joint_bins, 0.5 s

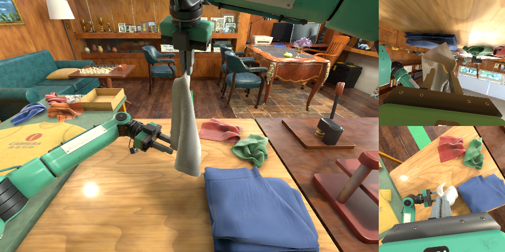R joints 129 11 -98 74 -71 91 81, 632 7 1198, 34 -1 -94, -32 -94 -11, 4. L joints 69 34 -67 77 143 -74 100, 630 61 927, -33 -91 -25, 94 -34 1, 35. Torso joints 509. Base. Head 0 32. Camera 145 1 1322, 85 0 -53, 0 -100 0

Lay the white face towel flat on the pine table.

128 128 128 128 128 128 128 4 128 128 128 128 128 128 128 1 128 128 128 128 128 128
